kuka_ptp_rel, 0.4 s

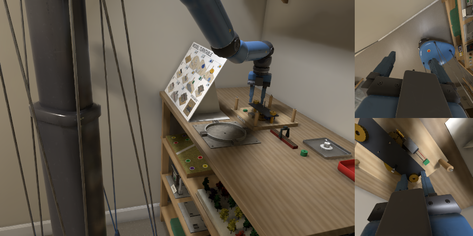R joints 17 40 47 0 -86 158, 631 -381 931, 0 0 -100, -9 100 0, 38. L joints 38 -3 116 0 -114 -38, 338 416 974, 0 0 -100, 0 -100 0, 94. Torso joints 802. Base. Camera -678 -551 1367, 85 36 -39, 40 -92 4

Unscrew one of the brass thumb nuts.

R: PTP_REL {A1 0.02, A2 0.25, A3 -0.93, A4 0.00, A5 0.65, A6 -0.03}
R: GRIP(0.0)
